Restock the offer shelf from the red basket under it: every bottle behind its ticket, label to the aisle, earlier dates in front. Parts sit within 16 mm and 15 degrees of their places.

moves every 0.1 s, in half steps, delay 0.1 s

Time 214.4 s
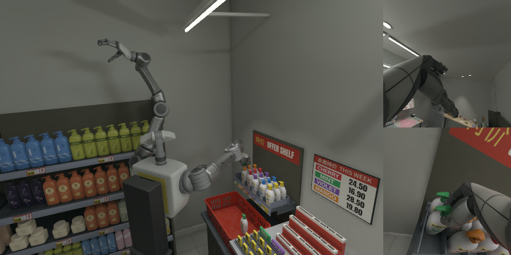C515 R603701665507598520599491507018t516533634i526567635m507566635r489547560e561634568 L371454564402518487505577564104t509510633i525388635m506387635r489387631e443551577

Rt500511497i499495499m500495498
Rt500499500i500501500m500500501
Rm500501500
R499496496i500501500
Rt500500499i500501500m500501499
Rt500499500i500502500m500502500
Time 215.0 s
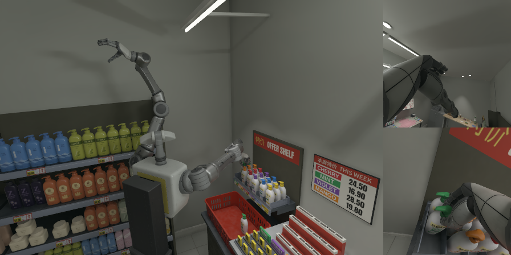C515 R603701665507598520599491507022t515531634i526569636m507568636r489547560e561634568 L371454564402517487505577564104t509510633i525388635m506387635r489387631e443551577

R497496497t499495500i500506500m500506500r500499501
R497494497t499493500i500507500m500508500r500498505
R497482497r500499506
R497466497t500498500r500499506
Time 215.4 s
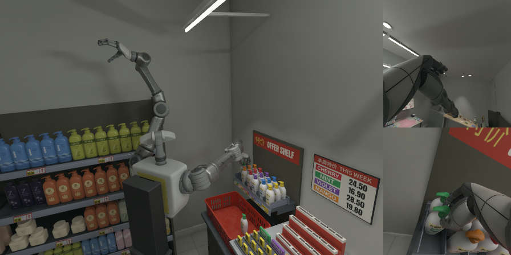C515 R603700665507598520599491507034t514525634i526575636m507575636r489545563e561633568 L371454564402517487505577564104t509510633i525388635m506387635r489387631e443551577

R496448495t500501500r500499506
R493436491
R489442476499502498500r500499503
R481460453499506498500
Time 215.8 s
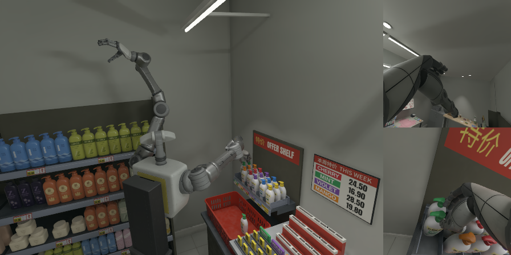C515 R603690664508598521599491506035t514525634i526576636m507577635r489544570e564625565 L371454564402517487505577564104t509510633i525388635m506387635r489387631e443551577

R468482422499510498500
R459500395501512498500
R455520382499514498500
R456536379498514499500
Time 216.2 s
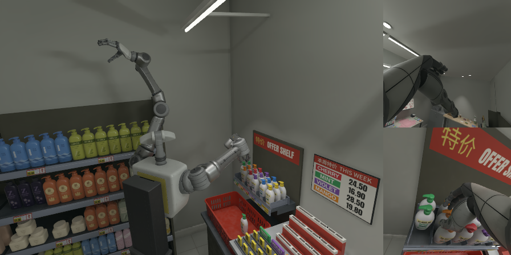C515 R596688647512597521599488499035t514525634i526576636m507577635r489543571e574616552 L371454564402517487505577564104t509510633i525388635m506387635r489387631e443551577

R459556383498514501500
R464572392498514501500
R470586400496512501500
R474594406497510503500
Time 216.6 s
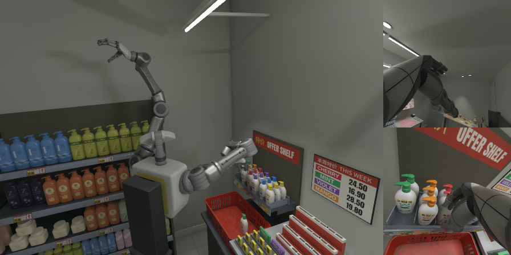C515 R589700624515597520599487490035t514525634i526576636m507577635r489543571e581617542 L371454564402517487505577564104t509510633i525388635m506387635r489387631e443551578

R479602410499510502500
R482604414499508502500
R486606419499508502500
R489606422499508502500
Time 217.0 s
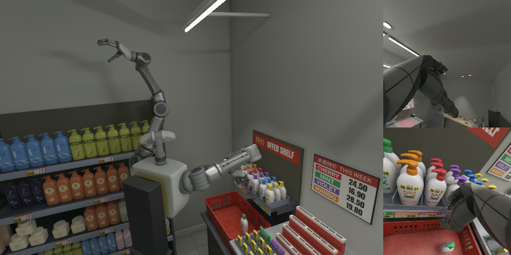C515 R585721606514597519598489484035t514525634i526576636m507577635r489543571e585627538 L371454564402517487505577564104t509510633i525388635m506387635r489387631e443551578

R489608424501508502500
R490610426501506502500
R492602434501506502500
R493590444
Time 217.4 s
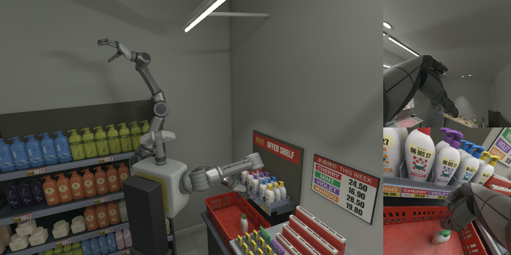C515 R583744591514597519597490479035t514525634i526576636m507577635r489543571e587642536 L371454564402517487505577564104t509510633i525388635m506387635r489387631e443551578

R494570456500504500500
R495552468500504500500
R497534480
R497522488e495516505
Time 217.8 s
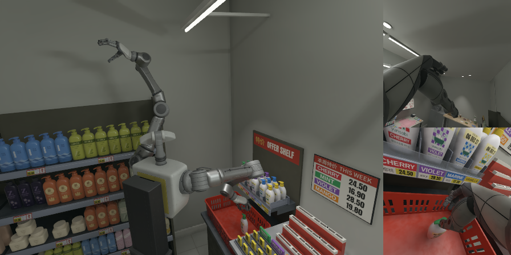C515 R582758583514597518597491476035t514525634i526576636m507577635r489543571e587650535 L371454564402517487505577564104t509510633i525388635m506387635r489387631e443551578

R498510492e496504507
Re497500505
hold
R498498499
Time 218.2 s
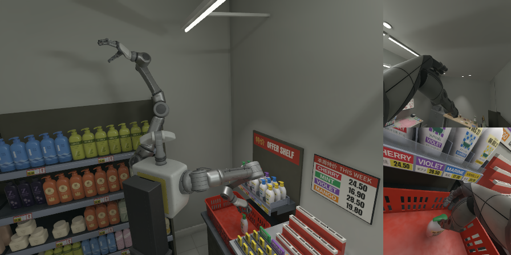C515 R582760582514597518597491476035t514525634i526576636m507577635r489543571e587651535 L371454564402517487505577564104t509510633i525388635m506387635r489387631e443551578

hold
hold
R498514494500502500500
R497532490
R499540490
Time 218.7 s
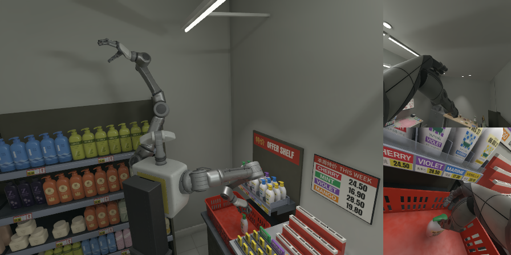C515 R582763581514597518596491475035t514525634i526576636m507577635r489543571e586653536 L371454564402517487505577564104t509510633i525388635m506387635r489387631e443551578

R500538494500500500500i499497500m500498500
R499532498t501504501i499494500m500494500
R498524501t501508501i500491500m500491500
R498516501t502510501i500494500m500495500
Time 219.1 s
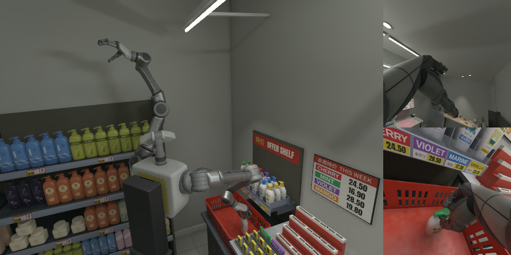C515 R583771580514597518596491475030t515527634i525572636m507573636r489543571e585659536 L371454564402517487505577564104t509510633i525388635m506387635r489387631e443551578

R498510501t501505500i500494500m500494500
Rt500505498i499497499m500498499
Rt501513495i499492497m499493497r500500498
Rt502522492i498489496m499491495r500500497
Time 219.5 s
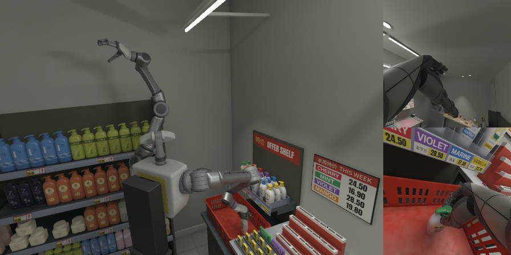C515 R583773580514597518596491475020t515531635i526568636m507568635r489543571e584660536 L371454564402518487505577564104t509510633i525388635m506387635r489387631e443551578

R500496500t502524492i498488496m499490496r500500497
R498486501t502524492m500490496r500500497
R498474501t502523492r500500497
R498470501t502523492i498488496r500500497
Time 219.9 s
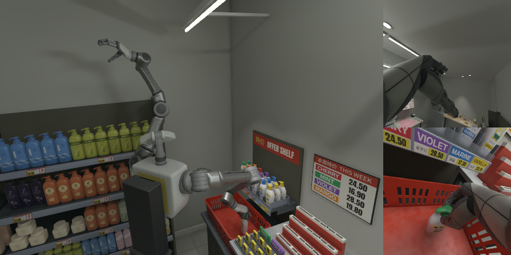C515 R583772580514597518596491475018t516533634i525567635m506567635r489543567e585659536 L371454564402517487505577564104t509510633i525388635m506387635r489387631e443551578

R498476501t502523492r500500497
R496486501t501523492r500501497
R496492499t501523492r500501497
Rt501523492
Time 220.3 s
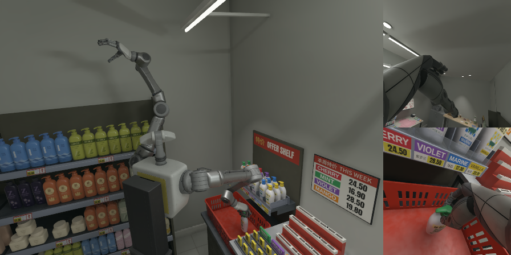C515 R583768581514597518596491475018t516533634i525567635m507567635r489544563e585657536 L371454564402517487505577564104t509510633i525388635m506387635r489387631e443551578

Rt501523492r500501498
R498492501t501523492
R496476509t501523492r500501499
R494454522501500502500t501523492r499502499
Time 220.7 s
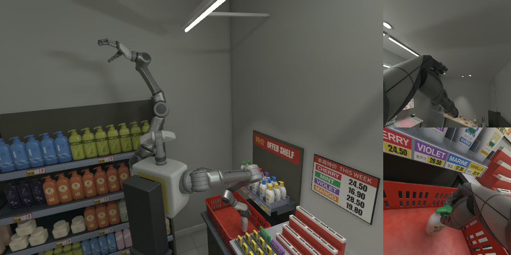C515 R583768581514597518596491475018t516533634i525567635m507567635r489545561e585656536 L371454564402517487505577564104t509510633i525388635m506387635r489387631e443551578

R491428548t501523492
R488412570501500504500t501523492
R487400587499498504500t501523492
R486398591499498504500t501523492
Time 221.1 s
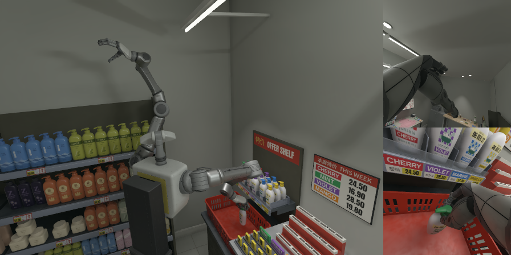C515 R581753592511598518597493475018t516533634i525567635m507567635r488547560e585645540 L371454564402517487505577564104t509510633i525388635m506387635r489387631e443551578

R482396594501498504500t501523492
R484398592501500504500t500523492
R486396591501498504500t500523492
R486398593501498504500t500523492
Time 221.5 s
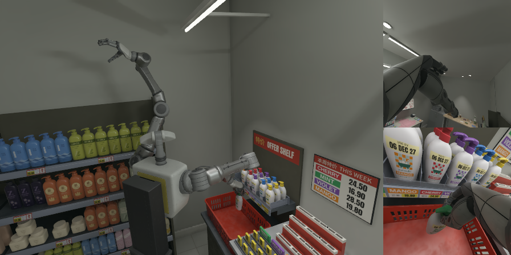C515 R579732612508598518597496476018t516533634i525567635m507567635r488547560e581634547 L371454564402517487505577564104t509510633i525388635m506387635r489387631e443551578

R486398593501498504500t500523492
R489398594501498504500t500523492
R491400596501498504500t500523492
R496402597t500523492
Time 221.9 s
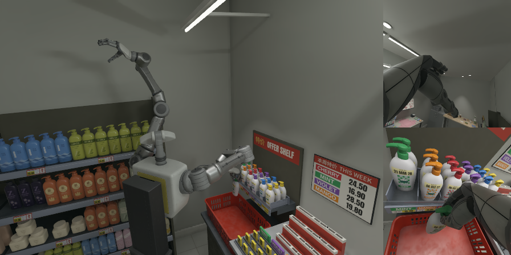C515 R577712632505598518597499477018t516533634i525567635m507567635r488547560e574626555 L371454564402517487505577564104t509510633i525388635m506387635r489387631e443551577

R506406596t500523492
R517414591501498498500t500523492
R536436579502498493500t500523492
R553458564501498489500t500523492
